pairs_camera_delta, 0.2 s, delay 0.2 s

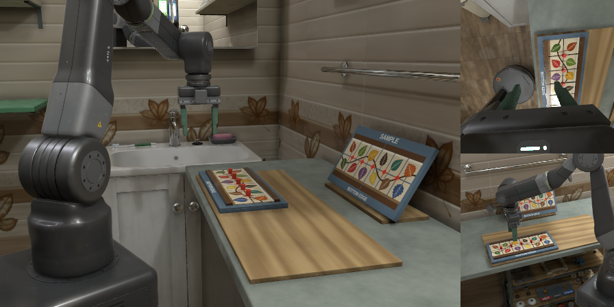R -84 -64 1189, 1 98 22, 98 -6 20, 69. Base. Camera 1215, -1 -98 -22

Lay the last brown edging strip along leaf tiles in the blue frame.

done
